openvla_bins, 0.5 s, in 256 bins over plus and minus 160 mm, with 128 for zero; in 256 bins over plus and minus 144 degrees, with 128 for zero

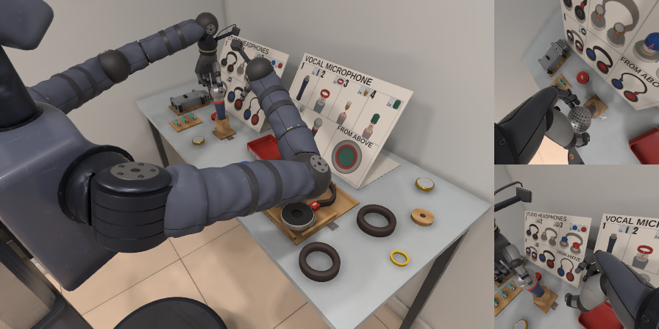R 9 -233 974, -43 33 84, 67 -51 54, 29, tips 15 16 124, 15 78 126, 6 44 74, -10 40 66, -22 39 60. L -107 -264 1076, 23 95 21, 39 11 -92, 59, tips 15 -10 124, 24 -84 125, 7 -84 125, -10 -41 66, -21 -40 59. Base. Camera 637, -9 -78 -62

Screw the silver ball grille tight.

128 128 128 128 128 128 78 128 128 128 128 128 128 128 128 128 128 128 128 128 128 128 127 129 127 124 98 104 158 128 128 128 128 128 128 128 128 128 128 128 128 127 129 128 128 128 128
